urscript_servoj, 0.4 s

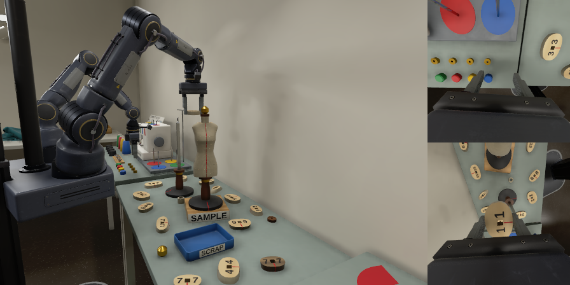R joints 0 27 13 77 -25 81 133, 513 -209 374, 1 2 -100, -90 44 0, 58. L joints -1 42 -4 102 -29 39 -3, 471 209 133, 0 0 -100, -42 -91 0, 66. Torso joints 529. Base. Camera -250 -1009 429, 73 66 -17, 67 -75 0
servoj([-0.0011, 0.4687, 0.2327, 1.3518, -0.4370, 1.4089, 2.3243]) # right
rq_move(121) # right
servoj([-0.0262, 0.7300, -0.0621, 1.7819, -0.4991, 0.6850, -0.0571]) # left
rq_move(103) # left
set_torso([0.529])
set_base([0.000, 0.000, 0.0000])

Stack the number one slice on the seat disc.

servoj([-0.1321, 0.4592, 0.2446, 1.4399, -0.4382, 1.4001, 2.5045]) # right
rq_move(125) # right
servoj([-0.0290, 0.7306, -0.0634, 1.7820, -0.5011, 0.6834, -0.0554]) # left
set_base([0.000, 0.000, 0.0001])
